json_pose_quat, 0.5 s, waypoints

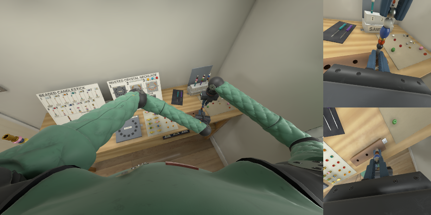R 612 -357 173, 0 1 -100, -11 -99 -1, 13. L 604 -355 73, 92 -20 -33, -21 -98 0, 10. Base. Camera 134 -11 848, 56 -2 -83, -4 -100 0
{"right": {"position": [0.612, -0.357, 0.173], "rotation": [0.003, -0.999, 0.053, 0.000], "gripper": 0.013}, "left": {"position": [0.604, -0.355, 0.073], "rotation": [0.061, 0.812, -0.087, 0.573], "gripper": 0.010}, "base": [0.000, 0.000, 0.000]}

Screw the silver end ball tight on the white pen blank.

{"right": {"rotation": [0.001, -0.828, 0.561, 0.001], "gripper": 0.009}, "left": {"rotation": [0.060, 0.815, -0.088, 0.570], "gripper": 0.000}, "base": [0.000, 0.001, 0.000]}
